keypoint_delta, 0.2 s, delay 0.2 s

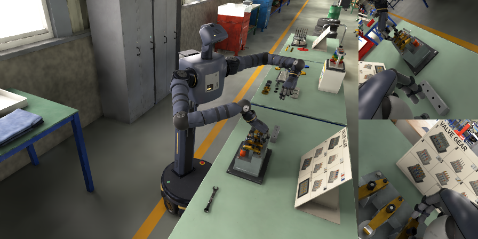R 439 793 1101, 0 100 0, 98 0 -18, 27, tips 12 24 125, 24 67 125, 6 66 125, -10 40 66, -22 39 59. L 703 735 1502, 0 100 0, 62 0 78, 23, tips 15 -27 124, 24 -66 125, 6 -66 125, -9 -40 66, -21 -39 59. Base. Camera 1823, 1 53 85, 100 -3 0

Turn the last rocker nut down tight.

R513499508504501499496501501t506501500i500500500m500500500r500500500l500500500 L501500501497501496502500503t500500500i500499500m500499500r500500500l500500500 B500500500
